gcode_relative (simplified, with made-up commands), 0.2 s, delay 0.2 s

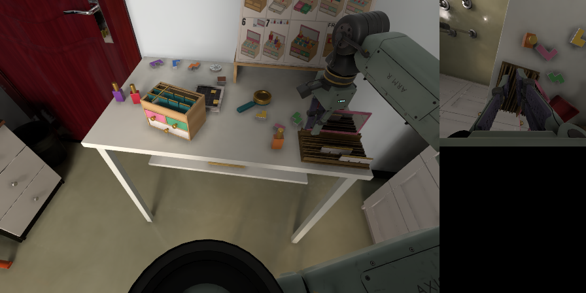R 606 -335 122, 0 0 -100, 100 0 0, 13. Base. Camera 232 -12 542, 63 -10 -77, -16 -99 0

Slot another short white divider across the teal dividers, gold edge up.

G91 G1 X-19.0 Y-37.2 Z-6.9 A0.2 B-0.1 C-4.7 S12.8
